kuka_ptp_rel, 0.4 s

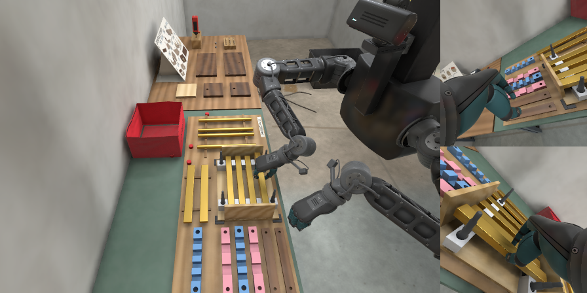R joints 94 12 -106 108 53 -98 108, 477 4 864, 4 -20 -98, 97 -23 9, 11, tips 16 29 124, 15 64 126, 7 45 63, -10 43 56. L joints 54 72 -44 131 59 -83 53, 476 275 971, 0 0 -100, -100 0 0, 12, tips 15 -28 124, 15 -66 125, 6 -44 74, -10 -40 66. Torso joints 252. Base. Camera 811 599 1698, -19 -68 -70, -96 28 -1

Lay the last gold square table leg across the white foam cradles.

R: PTP_REL {A1 -1.83, A2 -0.74, A3 -1.59, A4 -1.05, A5 -1.93, A6 0.62, A7 0.72}
R: GRIP(0.0)
R: SET_thumb({thumb_x -1.8, thumb_y 0.0, thumb_z 0.1})
